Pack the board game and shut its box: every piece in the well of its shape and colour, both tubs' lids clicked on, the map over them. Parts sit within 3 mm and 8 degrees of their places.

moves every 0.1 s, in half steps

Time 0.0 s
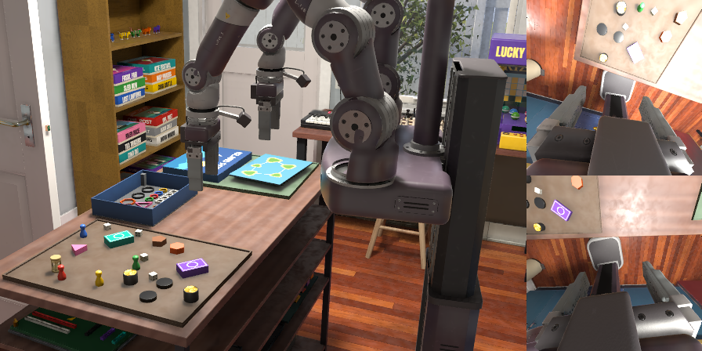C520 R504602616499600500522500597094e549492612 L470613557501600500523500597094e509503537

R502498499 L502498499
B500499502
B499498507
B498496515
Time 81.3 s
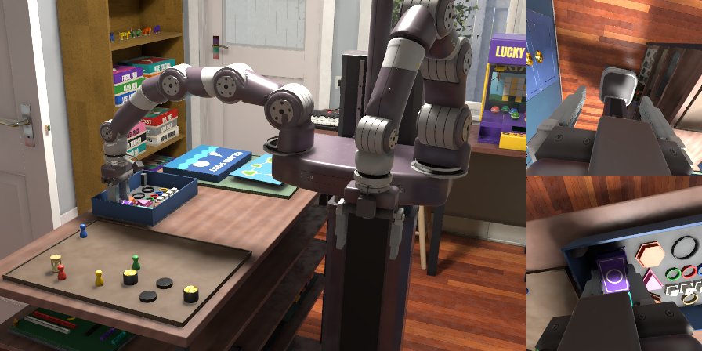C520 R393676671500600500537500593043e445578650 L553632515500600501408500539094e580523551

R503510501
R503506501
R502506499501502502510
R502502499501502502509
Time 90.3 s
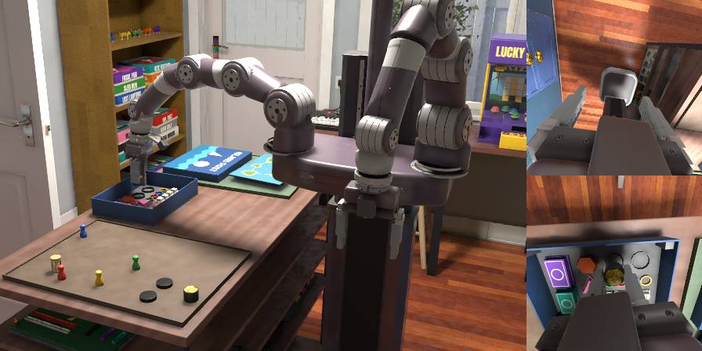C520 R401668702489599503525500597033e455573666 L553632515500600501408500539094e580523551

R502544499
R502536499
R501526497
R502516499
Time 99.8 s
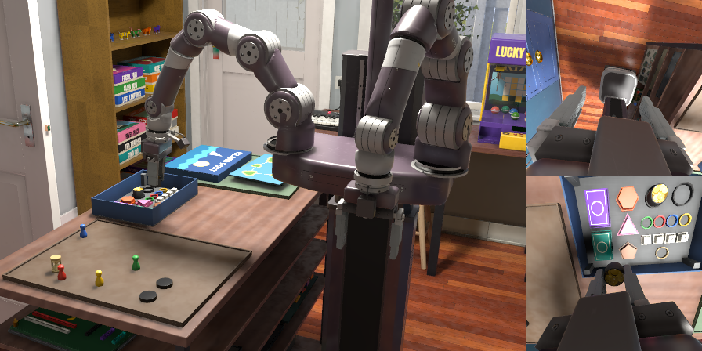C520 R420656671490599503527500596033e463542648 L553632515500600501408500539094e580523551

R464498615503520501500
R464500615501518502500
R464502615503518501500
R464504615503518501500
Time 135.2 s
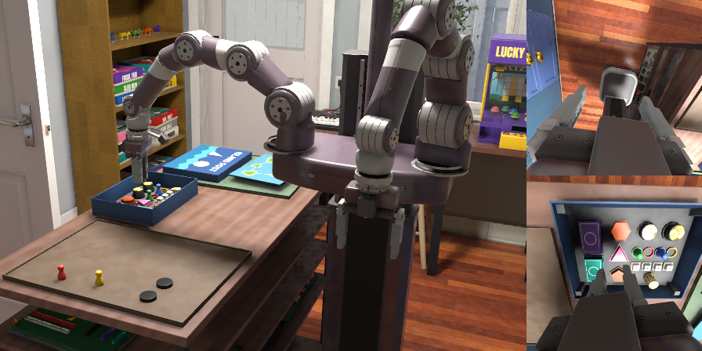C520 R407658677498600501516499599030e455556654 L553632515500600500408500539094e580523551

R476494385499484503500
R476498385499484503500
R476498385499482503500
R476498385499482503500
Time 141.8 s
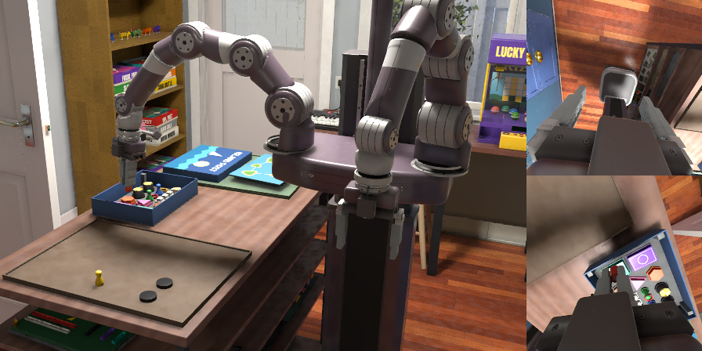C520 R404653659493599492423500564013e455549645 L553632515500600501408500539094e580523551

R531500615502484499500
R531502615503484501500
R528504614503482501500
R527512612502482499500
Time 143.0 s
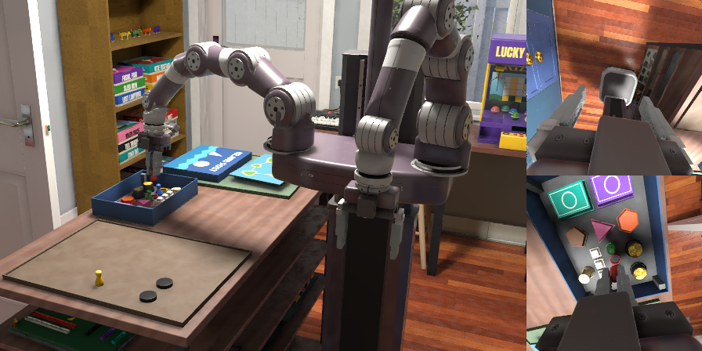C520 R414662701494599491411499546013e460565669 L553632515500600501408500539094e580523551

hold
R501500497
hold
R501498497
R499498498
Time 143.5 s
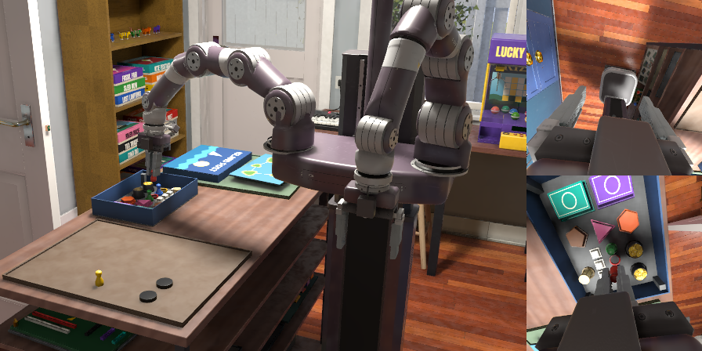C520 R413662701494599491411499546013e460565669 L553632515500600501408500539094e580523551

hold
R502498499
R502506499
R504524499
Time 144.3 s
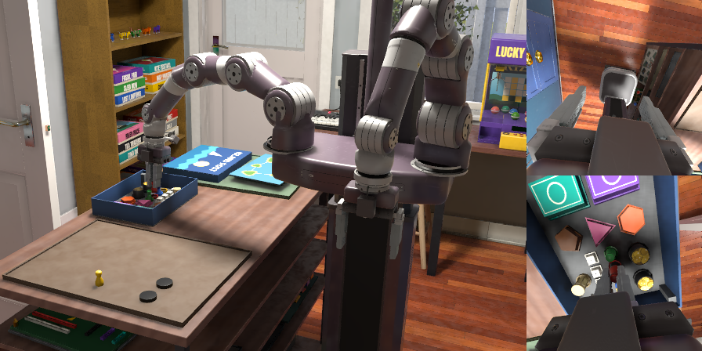C520 R414672701495600492411499546013e459572670 L553632515500600501408500539094e580523551

R502520499
R501512497
R502508499
R502506499
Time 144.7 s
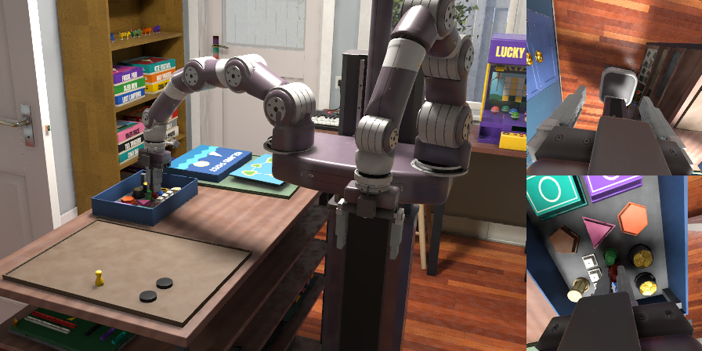C520 R413675701495600492411499546013e458575670 L553632515500600501408500539094e580523551

R502504499500500500510
hold
hold
hold
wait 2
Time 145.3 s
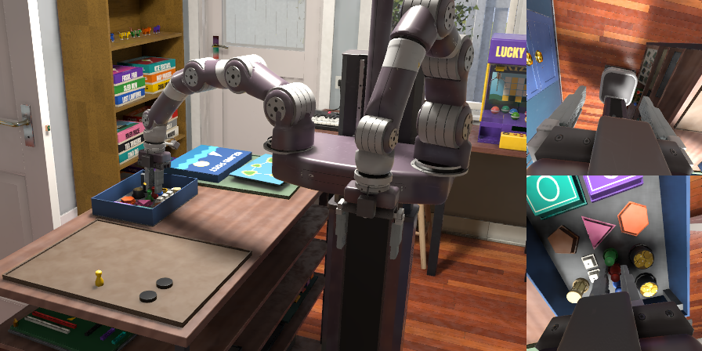C520 R413676701495600492411499546023e458576670 L553632515500600501408500539094e580523551

R502474499
R500446496500502500507
R500422478500506500500
R500418452500510500500
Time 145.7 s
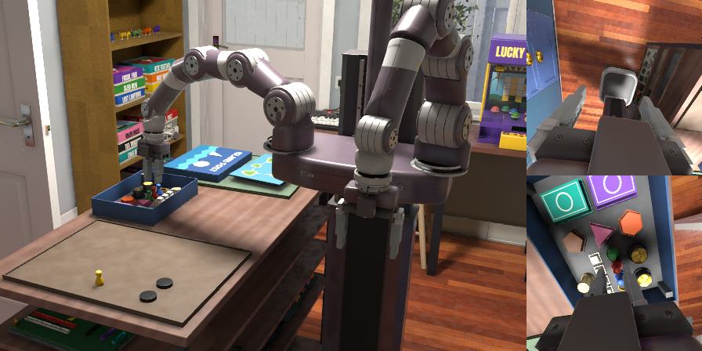C520 R413665698494600492412499548030e459568668 L553632515500600500408500539094e580523551

R497436422502518499500
R495462396501524497500
R495484386501526497500
R494494384501526497500
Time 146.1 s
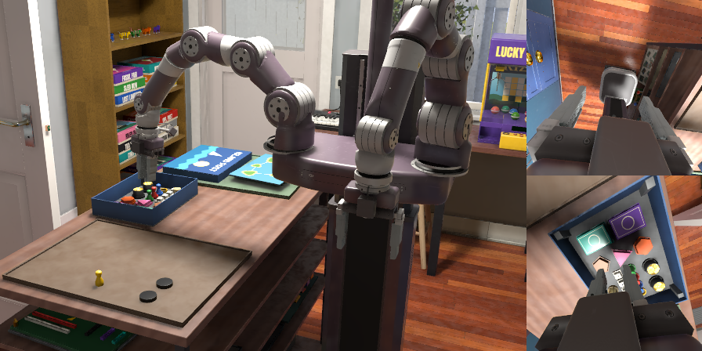C520 R412658677494600495421498562030e459553657 L553632515500600500408500539094e580523551

R494500384499526498500
R494500384499526498500
R494500384499526498500
R496500383501526497500
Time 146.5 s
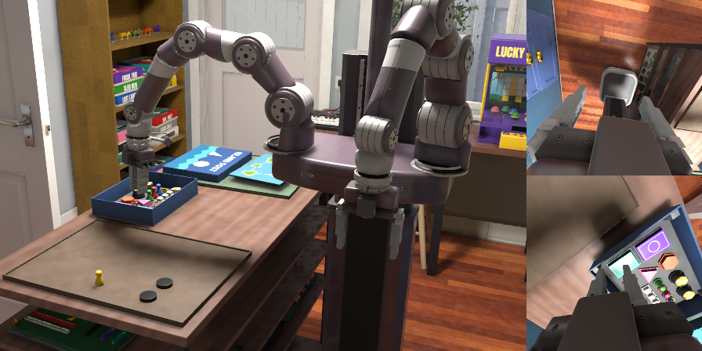C520 R410658653494600497434499575030e457548643 L553632515500600500408500539094e580523551

R496498383501528497500
R494498384499528498500
R494500384499526498500
R494500384499526498500
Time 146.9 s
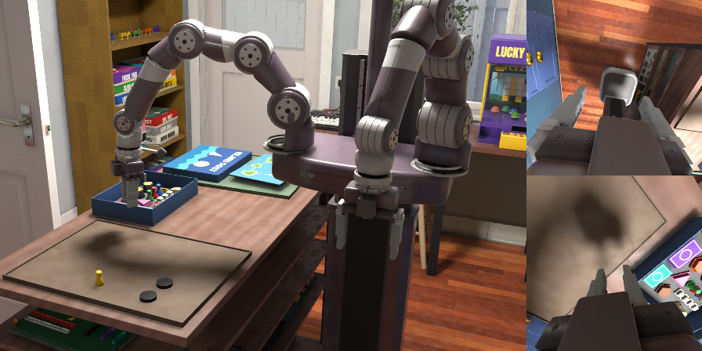C520 R409658629496600499450499587030e455546628 L553632515500600501408500539094e580523551

R494500384499526498500
R494500384499528498500
R494500384499528498500
R494500384499526498500
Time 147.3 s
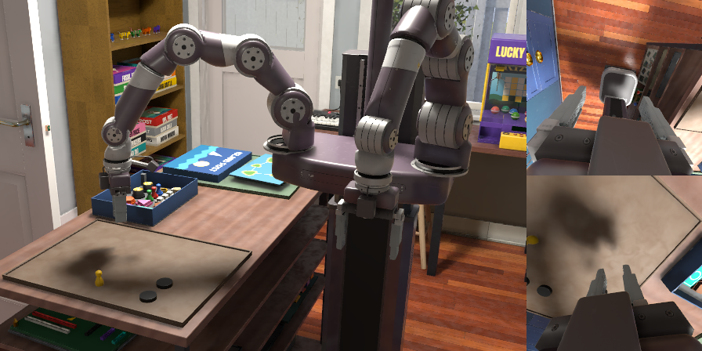C520 R408659605497600500468499595030e454547613 L553632515500600501408500539094e580523551

R494500384499526498500
R494500384499526498500
R494502384497526499500
R494506384498526501500
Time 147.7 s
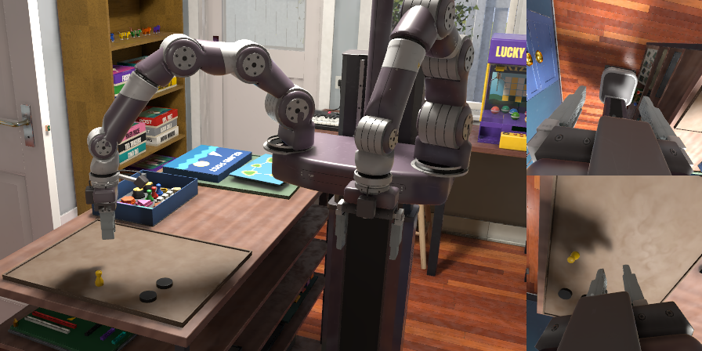C520 R406659581498600500486499599030e453552599 L553632515500600501408500539094e580523551

R495516386500526500500
R496526394499526498500
R498536419497520499500
R500542451498512501500
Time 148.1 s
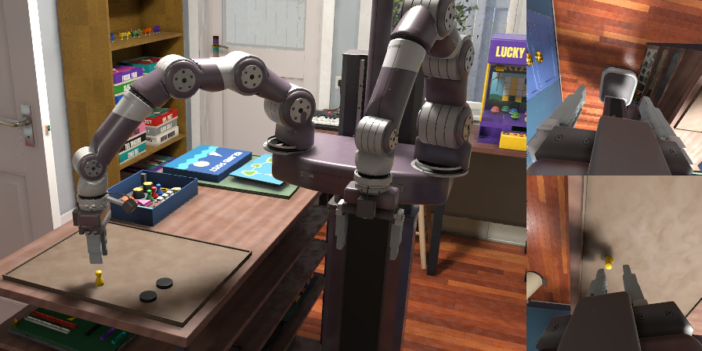C520 R405666562500600501502499600030e453562587 L553632515500600501408500539094e580523551

R500528478
hold
R502498499
hold
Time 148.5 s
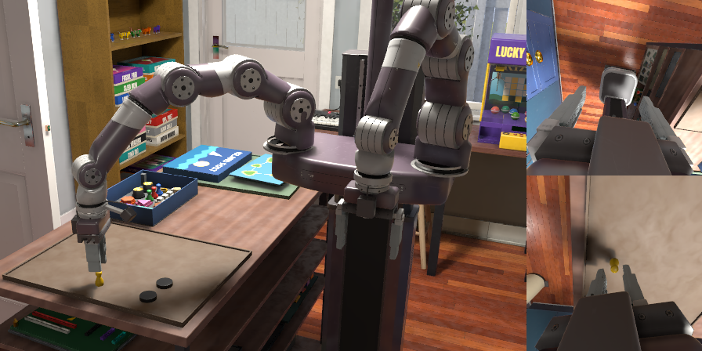C520 R405668560499600500503500600030e452566585 L553632515500600501408500539094e580523551

hold
hold
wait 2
R503498503
hold
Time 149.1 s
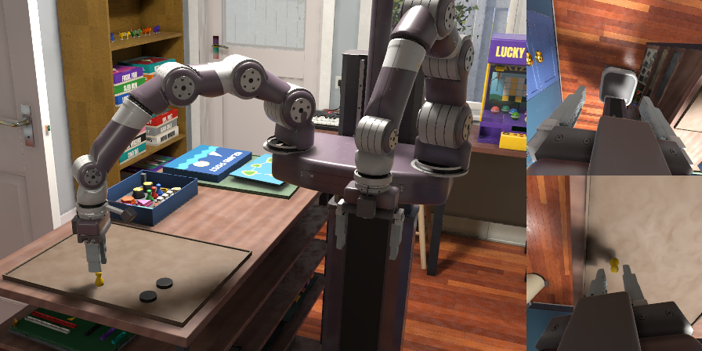C520 R405668561499600500503500600030e452566585 L553632515500600501408500539094e580523551

hold
hold
R501512502
R503526501
R503530501
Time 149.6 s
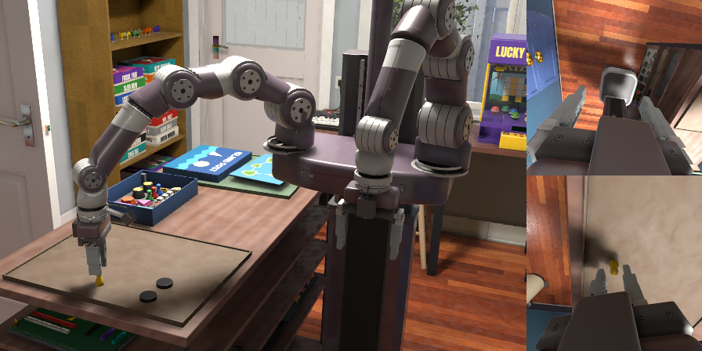C520 R405671561499600500503500600030e452568585 L553632515500600501408500539094e580523551

R502524499
R503514501
R503506501
hold
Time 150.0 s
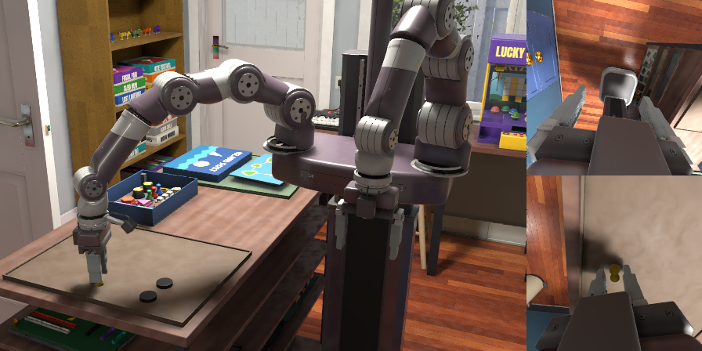C520 R405675561499600500503500600030e451571585 L553632515500600501408500539094e580523551

R503498501
R503498501498500501470
hold
hold
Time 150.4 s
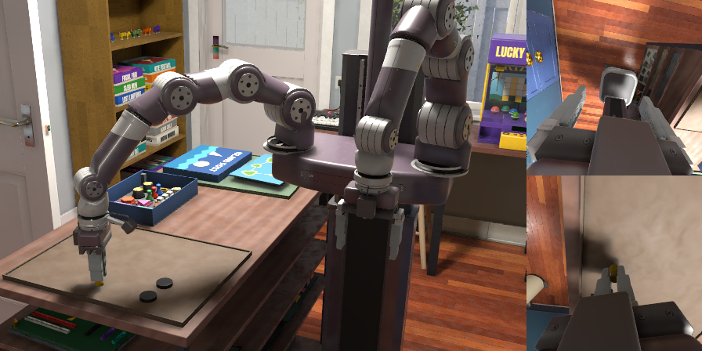C520 R405675561499600500503500600013e451571585 L553632515500600501408500539094e580523551

hold
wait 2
R503470501
R503442503
R505414517500504500500
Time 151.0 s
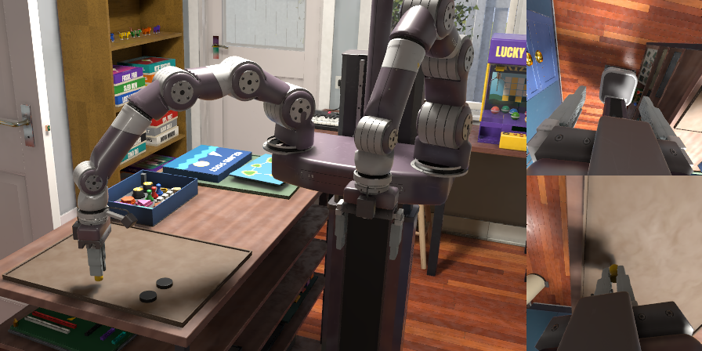C520 R405670561499600499503501600013e452566585 L553632515500600501408500539094e580523551

R507406538501510497500
R508420568501520497500
R510446595502530499500
R513472613502534499500
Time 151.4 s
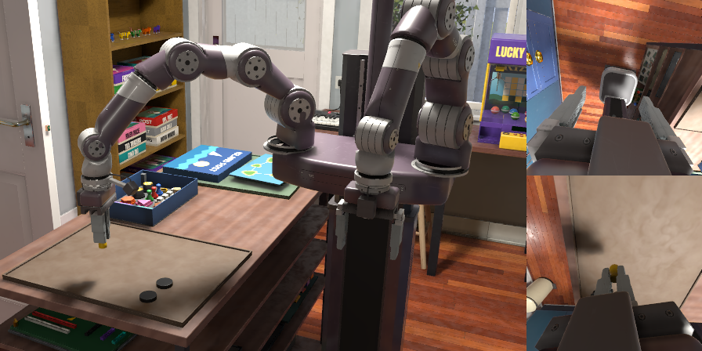C520 R406655573499600500516501599013e455551594 L553632515500600501408500539094e580523551

R515488619502536499500
R513496620500536500500
R513498620500536500500
R513500620502536499500
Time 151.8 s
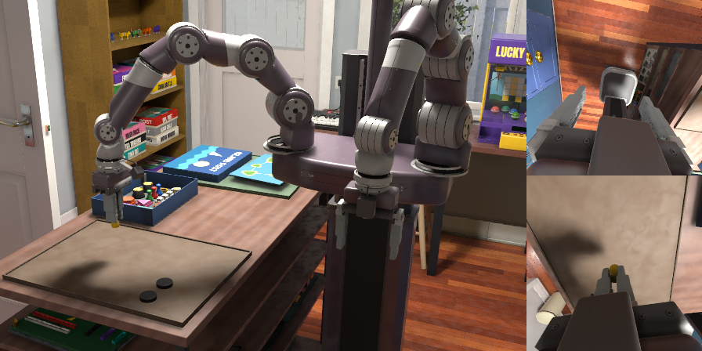C520 R408653597499600499540501592013e456545608 L553632515500600501408500539094e580523551

R513500620502536499500
R513500620502534499500
R514498621502534499500
R514498621502536499500
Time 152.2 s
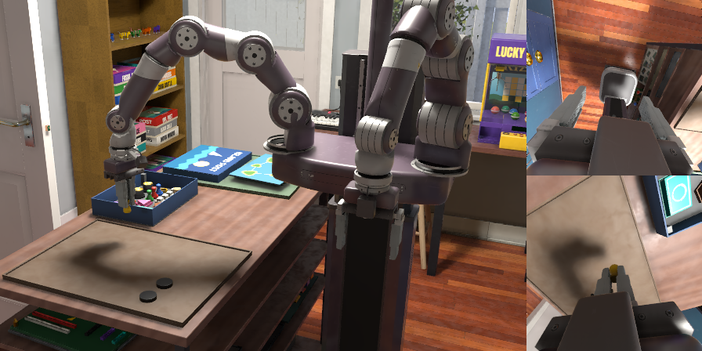C520 R411654622499600499561501579013e456543622 L553632515500600501408500539094e580523551

R513498620502536499500
R513500620502536499500
R511500620503536501500
R511500620503536501500
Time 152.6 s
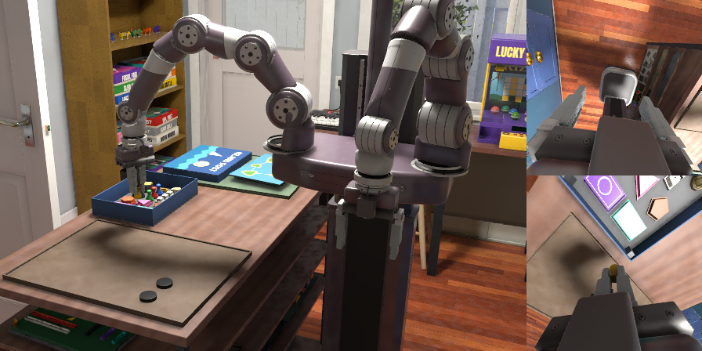C520 R413654646499600500580501561013e457544636 L553632515500600501408500539094e580523551

R513500620502536499500
R513500620500536500500
R513500620500536500500
R511500620503534501500
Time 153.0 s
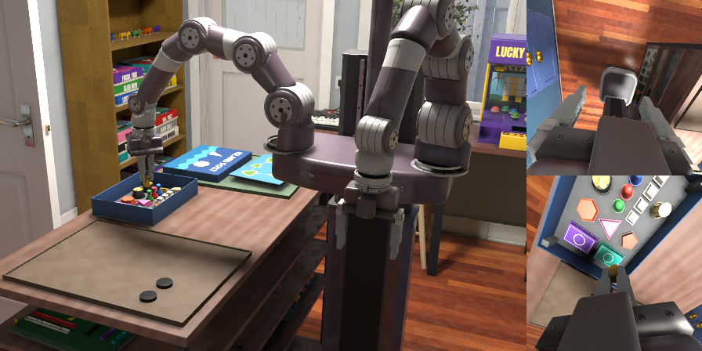C520 R415654671499600499592501539013e459547650 L553632515500600501408500539094e580523551

R513500620503534501500
R513502620502536499500
R511504620502536499500
R511512618502536499500
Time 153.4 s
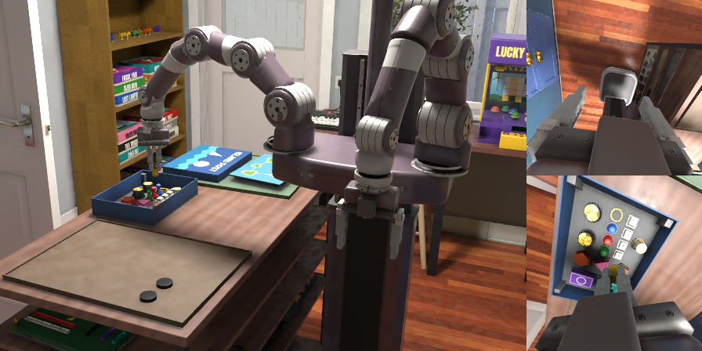C520 R417654695500600499599500514013e461555663 L553632515500600501408500539094e580523551

R510522612503534501500
R511534586503526501500
R508538557503516501500
R504526526
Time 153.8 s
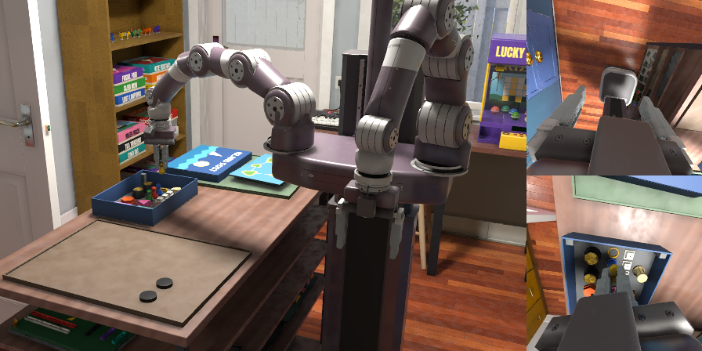C520 R419661714500600500600500496013e462567673 L553632515500600500408500539094e580523551

R503510507
hold
hold
hold
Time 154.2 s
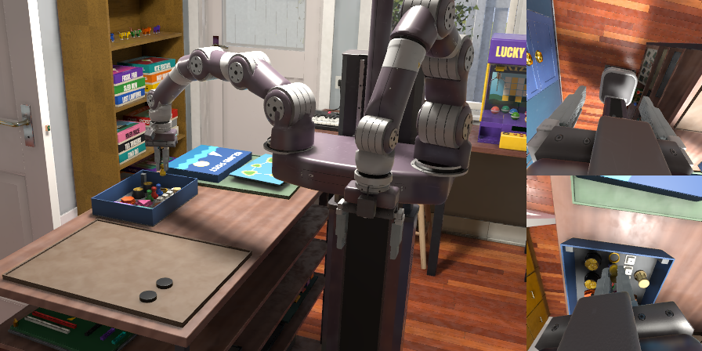C520 R419662715499600501600501495013e462569673 L553632515500600501408500539094e580523551

hold
R501500497500502500500
hold
hold
hold
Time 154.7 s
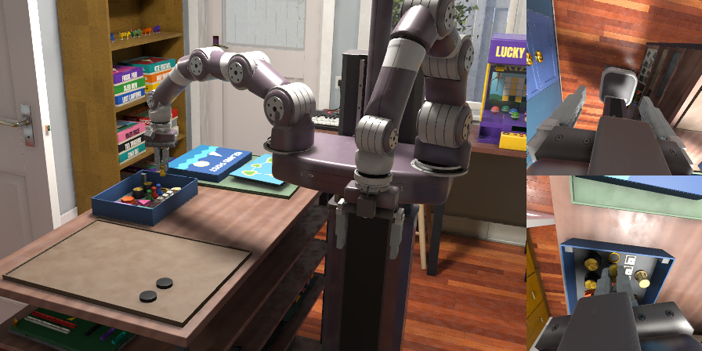C520 R419662714499600501600501494013e462569673 L553632515500600501408500539094e580523551

R502514499
R500532500
R502544499
R500544500
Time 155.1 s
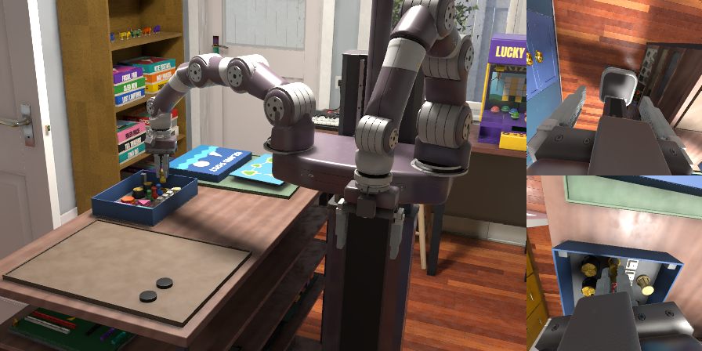C520 R419669715500600500600500494013e461574674 L553632515500600501408500539094e580523551

R501536497
R501526497
R502516499
R502510499
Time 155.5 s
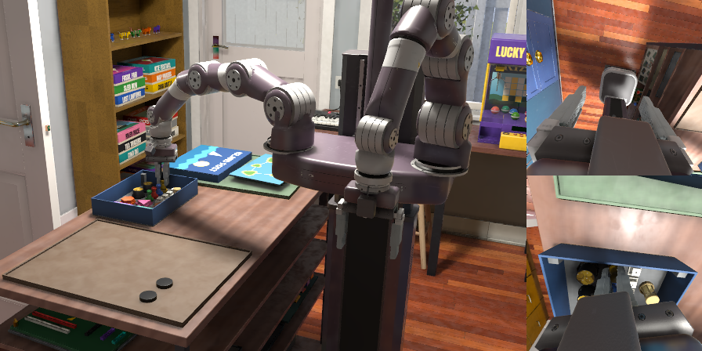C520 R419675714500600500600500494013e461579674 L553632515500600501408500539094e580523551

R502506499
R502506499500500500510
hold
hold
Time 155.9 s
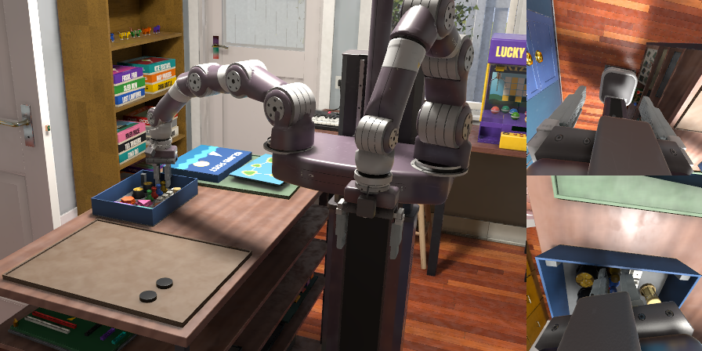C520 R419676715500600500600500494023e461580674 L553632515500600500408500539094e580523551

hold
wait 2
R502472499
R502446495500498500532
R505422474502492499500
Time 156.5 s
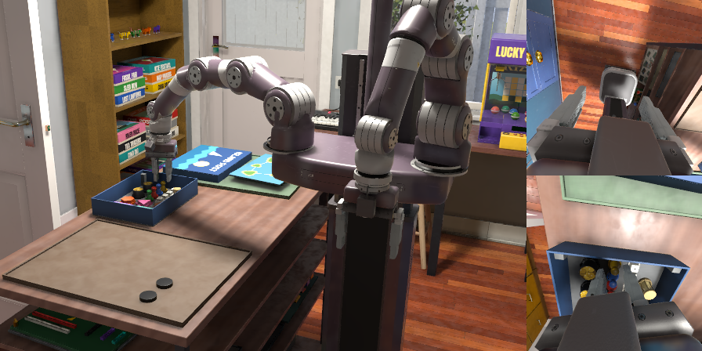C520 R419669714499600501600501495047e461576674 L553632515500600500408500539094e580523551

R510418449502486499500
R515436419502476499500
R519464396500470500500
R520484384500466500500
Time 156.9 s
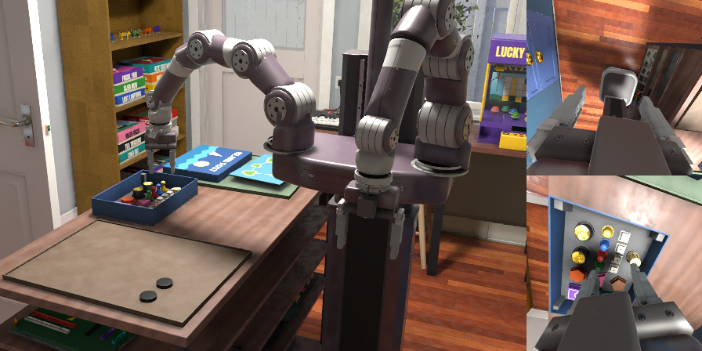C520 R421659697499600502599501513055e462556665 L553632515500600500408500539094e580523551

R520494382502464499500
R522498382502464499500
R522498383500464500500
R522498383500464500500
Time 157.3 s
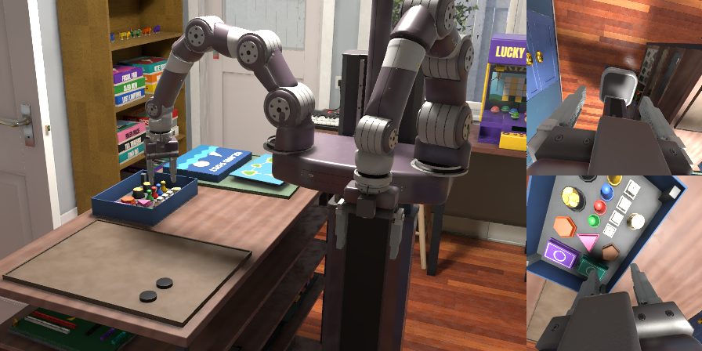C520 R425658673498600504593501537055e463546652 L553632515500600500408500539094e580523551

R520500382500464500500
R520500382500464500500
R520500384500464500500
R520500384500464500500
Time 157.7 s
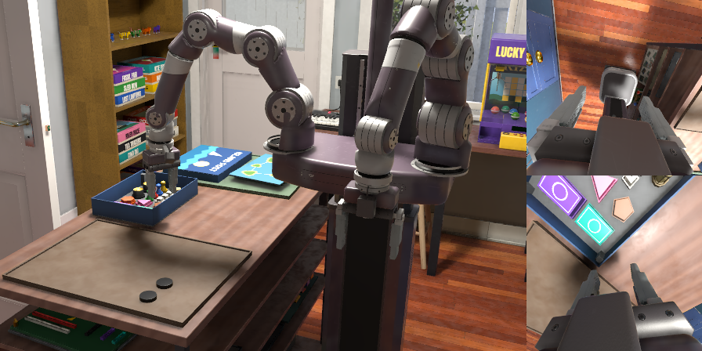C520 R429658649497600505580500559055e463541638 L553632515500600500408500539094e580523551

R522500383500464500500
R522498383501464502500
R520498384501464502500
R520500382498464501500
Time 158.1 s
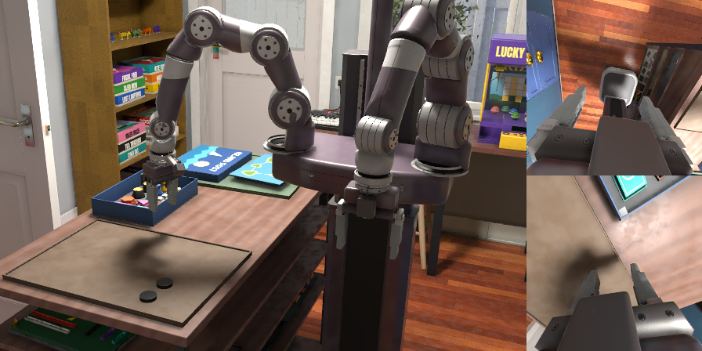C520 R433658625494600505563499578055e465538623 L553632515500600501408500539094e580523551

R520500382498464501500
R520500384499464503500
R520500384499464503500
R522500382499464503500
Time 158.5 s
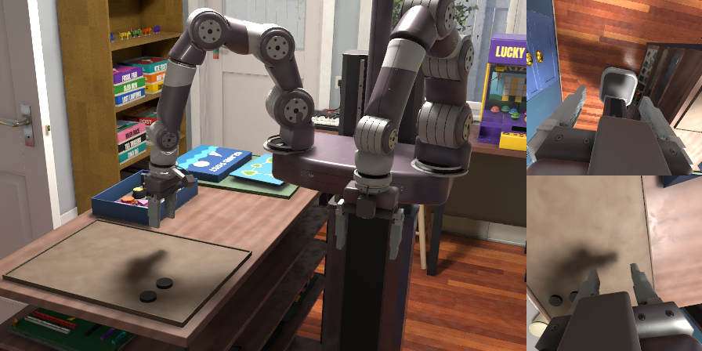C520 R436659601492600504541500591055e468538608 L553632515501600501408500539094e580523551

R522500382498464501500
R520502382498464501500
R520506382498464501500
R521516386499466503500
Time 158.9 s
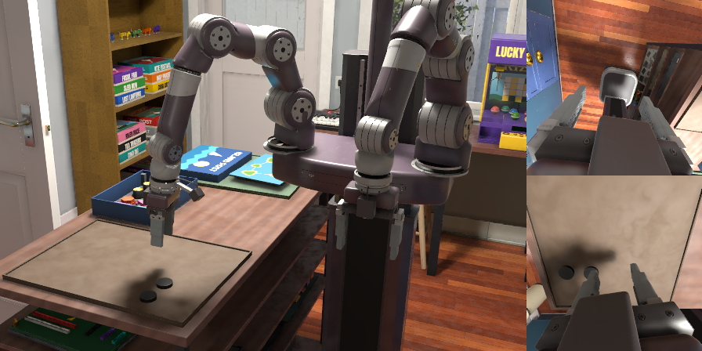C520 R440660576490599502517499598055e472540593 L553632515500600501408500539094e580523551

R519526391499468503500
R515536419498474501500
R510542449498484501500
R506530478498492501500
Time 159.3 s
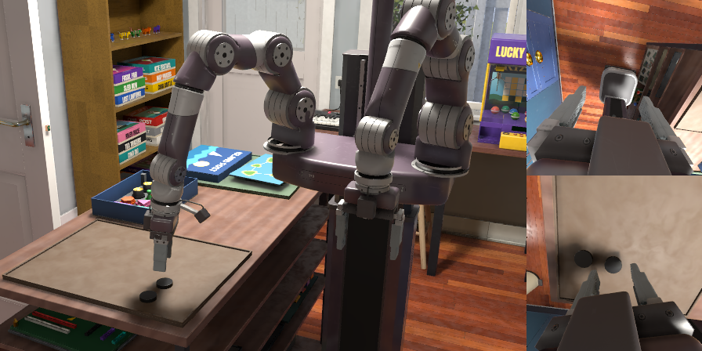C520 R443667561489599501502499600055e473547582 L553632515500600501408500539094e580523551

R504512494
hold
hold
hold
hold
